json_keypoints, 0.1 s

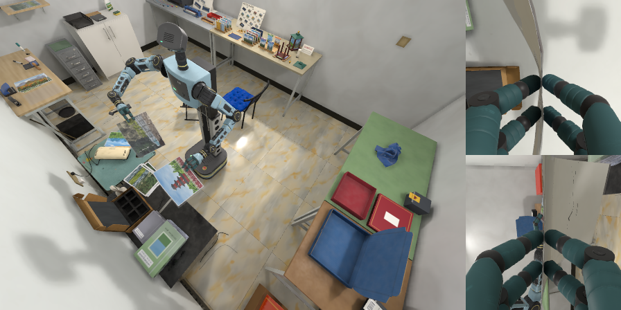R 468 -131 327, 11 97 -24, -2 -24 -97, 0, tips 18 -7 132, 19 9 133, -19 7 133, -19 -9 132. L 427 371 217, 100 0 -3, 3 0 100, 0, tips 19 6 133, 19 -9 132, -19 -10 132, -19 5 132. Base. Camera 605 896 1224, -40 -32 -86, -68 74 4
{"right": {"points": [455.2, -246.4, 355.8, 468.2, -128.2, 336.9, 467.7, -132.9, 317.5], "thumb": [18.2, -7.1, 132.4], "index": [18.6, 8.6, 132.8], "middle": [-18.6, 6.7, 133.2], "ring": [-18.6, -8.6, 132.4]}, "left": {"points": [306.7, 370.6, 219.6, 426.9, 370.7, 226.5, 426.4, 370.7, 206.5], "thumb": [19.1, 5.9, 132.5], "index": [18.6, -9.5, 131.6], "middle": [-18.6, -9.6, 132.3], "ring": [-18.6, 5.2, 131.8]}, "base": [0.0, 0.0, 0.000]}

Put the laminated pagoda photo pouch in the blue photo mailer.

{"right": {"points": [455.3, -246.2, 356.0, 468.2, -128.0, 337.0, 467.7, -132.7, 317.6], "thumb": [18.2, 21.8, 114.4], "index": [18.6, -31.3, 102.9], "middle": [-18.6, -34.6, 101.8], "ring": [-18.6, 30.9, 103.4]}, "left": {"points": [306.7, 370.8, 219.7, 426.9, 370.8, 226.6, 426.4, 370.8, 206.6], "thumb": [18.9, -22.4, 114.4], "index": [18.6, 28.2, 104.9], "middle": [-18.6, 28.8, 104.6], "ring": [-18.6, -30.3, 104.1]}, "base": [2.5, 7.3, 0.014]}
